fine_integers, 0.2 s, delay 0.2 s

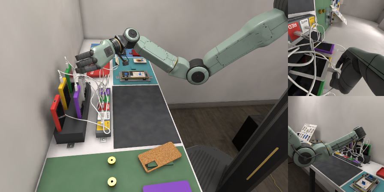R 656 512 191, 66 65 -38, -64 75 17, 7, tips 23 37 129, 24 74 131, 8 53 89, -14 49 80. Base. Camera 107 832 532, 44 -66 -61, -79 -61 9
65560,51173,19087,-5848,19220,6244,721,2313,3714,12885,2369,7420,13067,831,5268,8930,-1353,4869,7963,0,0,0

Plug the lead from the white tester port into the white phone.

64141,49659,19351,-5845,19215,6255,565,2260,3820,12886,2371,7332,13069,829,5276,8950,-1350,4869,7975,-15,-1,3
